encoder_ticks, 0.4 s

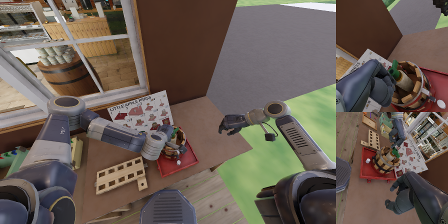R joints 84 63 -82 94 97 -83 -70, 407 -315 271, 5 -1 -100, 25 97 1, 14, tips 15 26 124, 15 67 125, 7 43 74, -10 40 66, -22 39 60. L joints 19 80 -116 117 21 -74 102, 399 -18 244, 12 -7 -99, -95 29 -13, 0, tips 21 -44 80, 17 -49 125, 6 -44 74, -10 -40 66, -22 -38 60. Torso joints 722. Base. Camera 111 -4 800, 65 -1 -76, -2 -100 0
3002,2760,1118,3121,3148,1107,1257,14,15,26,124,15,67,125,7,43,74,-10,40,66,-22,39,60,2261,2953,731,3374,2289,1209,3204,0,21,-44,80,17,-49,125,6,-44,74,-10,-40,66,-22,-38,60,722,0,0,2048

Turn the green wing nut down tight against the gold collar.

3001,2760,1117,3117,3148,1107,1255,14,15,26,125,15,68,125,6,44,73,-10,40,65,-22,39,60,2311,2995,733,3295,2334,1338,3140,0,22,-44,81,17,-51,125,6,-44,74,-10,-40,66,-22,-38,60,723,0,0,2048
